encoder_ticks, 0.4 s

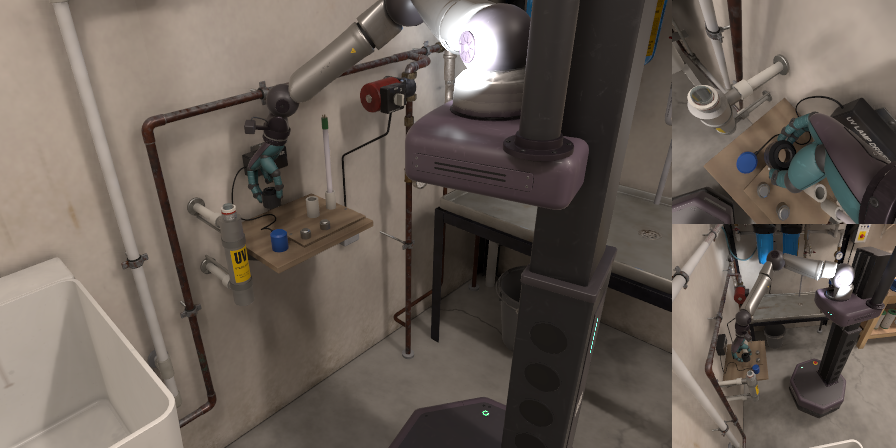R joints 38 84 54 80 98 -38 -141, 608 0 125, -34 11 -93, 94 8 -34, 42, tips 15 18 124, 24 74 125, 6 75 125, -9 41 58, -21 40 52. Torso joints 856. Base. Camera -236 842 663, 54 -70 -47, -81 -58 -6
2482,3001,2665,2960,3168,1613,442,42,15,18,124,24,74,125,6,75,125,-9,41,58,-21,40,52,856,0,0,2048

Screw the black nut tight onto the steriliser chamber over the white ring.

2396,2926,2702,2999,3157,1578,515,27,15,29,123,24,69,124,6,70,124,-10,42,56,-21,41,51,856,0,0,2048
